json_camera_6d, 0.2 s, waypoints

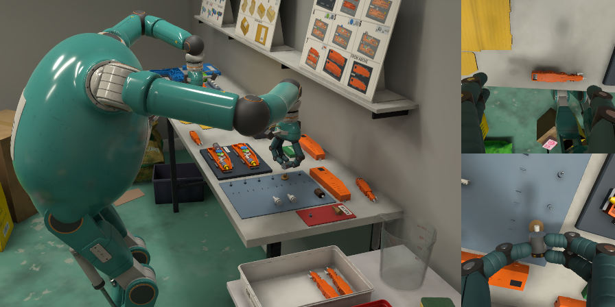R 173 35 1477, 2 92 39, -60 -30 74, 14, tips 0 -16 130, 12 15 131, -12 15 131. L -128 -168 1806, 1 92 40, 30 37 -88, 126, tips 0 75 145, 12 -74 147, -12 -74 147. Base. Camera 661, -2 -92 -39
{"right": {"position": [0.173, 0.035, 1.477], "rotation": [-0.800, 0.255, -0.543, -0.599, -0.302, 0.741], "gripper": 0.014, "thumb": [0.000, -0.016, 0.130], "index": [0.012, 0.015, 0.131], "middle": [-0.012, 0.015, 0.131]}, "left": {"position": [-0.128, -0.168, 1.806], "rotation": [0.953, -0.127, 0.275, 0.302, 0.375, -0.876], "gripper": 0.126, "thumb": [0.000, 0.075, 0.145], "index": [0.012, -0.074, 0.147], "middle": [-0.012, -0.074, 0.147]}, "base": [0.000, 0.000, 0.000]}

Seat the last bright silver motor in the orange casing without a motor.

{"right": {"position": [0.145, 0.015, 1.518], "rotation": [-0.625, 0.324, -0.710, -0.780, -0.231, 0.581], "gripper": 0.000, "thumb": [0.000, -0.009, 0.126], "index": [0.012, 0.010, 0.128], "middle": [-0.012, 0.009, 0.129]}, "left": {"position": [-0.128, -0.168, 1.806], "rotation": [0.953, -0.127, 0.275, 0.302, 0.374, -0.877], "gripper": 0.126, "thumb": [0.000, 0.075, 0.145], "index": [0.012, -0.074, 0.147], "middle": [-0.012, -0.074, 0.147]}, "base": [0.000, 0.000, 0.000]}
